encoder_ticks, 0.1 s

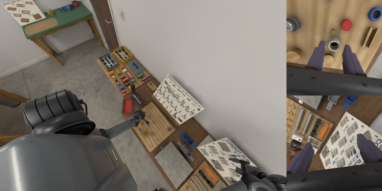R joints 19 10 9 93 16 -114 21, 510 -392 389, 0 0 -100, 74 67 0, 94. L joints -15 -10 3 76 18 -59 70, 280 208 42, 0 0 -100, -100 -2 0, 39. Torso joints 745. Base. Camera 195 48 1053, 24 33 -91, 81 -59 0
2267,2164,2154,3102,2233,748,2282,94,1881,1933,2079,2911,2255,1375,2849,39,745,0,0,2048

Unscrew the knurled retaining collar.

2267,2164,2154,3102,2233,748,2283,94,1853,1950,2064,3003,2267,1306,2818,58,745,0,0,2048
